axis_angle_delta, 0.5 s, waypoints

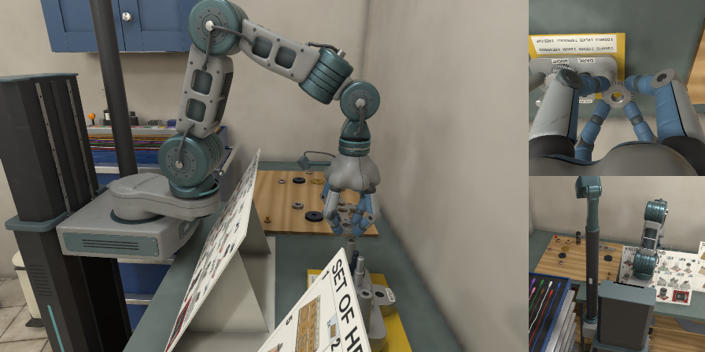R 558 -83 952, 1 0 -100, 72 69 1, 36, tips 0 -27 156, 28 0 157, 0 28 157, -27 0 157. Base. Camera 447 -700 1292, -10 93 -36, 99 11 0

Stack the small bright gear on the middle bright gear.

position: 1.0 -11.7 2.2; rotation: -0.17 0.19 0.97 1.1; gripper: 2.1; thumb: 0.0 1.3 -0.6; index: -1.9 0.0 -0.9; middle: 0.0 -2.0 -1.0; ring: 2.0 0.0 -1.0
